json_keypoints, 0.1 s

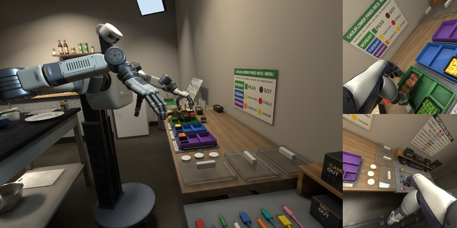R 440 -420 231, 0 0 -100, 98 -18 0, 96, tips 15 -12 123, 21 106 124, 4 106 125, -13 107 122, -28 104 102. L 474 127 116, 12 5 -99, -99 4 -12, 59, tips 15 -8 125, 21 -83 126, 4 -81 125, -12 -83 122, -28 -85 109. Base. Camera 667 -1004 400, -24 93 -27, 97 23 -7
{"right": {"points": [439.3, -420.1, 351.3, 382.7, -409.7, 231.1, 496.9, -430.2, 231.5], "thumb": [15.0, -12.0, 123.1], "index": [21.1, 105.6, 124.2], "middle": [4.0, 106.3, 125.3], "ring": [-12.5, 106.7, 121.6], "little": [-28.1, 104.4, 102.2]}, "left": {"points": [460.2, 121.4, 234.8, 435.3, 128.7, 111.2, 513.4, 125.7, 120.3], "thumb": [15.1, -8.3, 124.7], "index": [21.1, -82.6, 125.6], "middle": [3.9, -81.4, 125.2], "ring": [-12.2, -83.0, 121.6], "little": [-27.6, -85.2, 109.3]}, "base": [0.0, 0.0, 0.000]}

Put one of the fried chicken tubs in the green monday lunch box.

{"right": {"points": [439.5, -420.5, 350.9, 383.0, -410.1, 230.7, 497.1, -430.5, 231.1]}, "left": {"points": [460.4, 112.4, 224.3, 436.0, 116.3, 100.5, 511.3, 135.9, 111.1], "thumb": [15.1, -8.3, 123.7], "index": [21.1, -82.7, 125.6], "middle": [3.9, -83.2, 125.2], "ring": [-12.2, -82.6, 121.6], "little": [-27.6, -85.5, 108.8]}}
